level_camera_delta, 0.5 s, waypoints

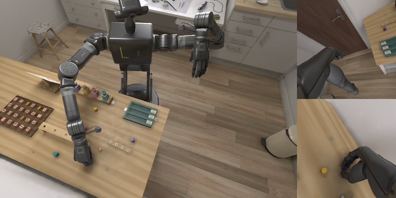R -305 887 183, 0 100 0, 17 0 -98, 15, tips 15 32 124, 24 61 125, 7 63 125, -10 41 66, -22 39 60. L 249 566 576, 0 100 0, 0 0 100, 96, tips 15 12 123, 21 -106 124, 4 -106 125, -13 -107 122, -28 -104 102. Base. Camera 901, 2 84 55, 100 -2 0

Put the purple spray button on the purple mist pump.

R499478500500500500485t500504500i500493500m500492500r500500500l500500500 L500500500 B500500500
